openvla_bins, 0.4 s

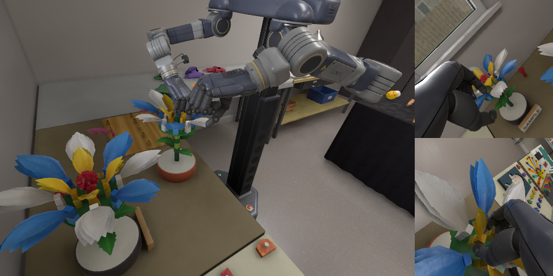R -91 -93 758, -11 82 57, 76 43 -49, 9, tips 16 30 124, 16 63 126, 7 44 65, -10 43 58, -22 41 52. L -16 -44 450, -43 76 48, 90 29 33, 19, tips 15 -23 125, 15 -71 126, 7 -44 75, -10 -40 66, -21 -39 59. Base. Camera 625, 9 -82 -57

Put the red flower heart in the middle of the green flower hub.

126 118 116 128 128 128 25 127 127 128 127 129 128 128 128 132 128 127 131 129 126 131 128 128 128 128 128 128 50 128 128 128 128 128 128 128 128 128 128 128 128 128 128 128 128 128 128
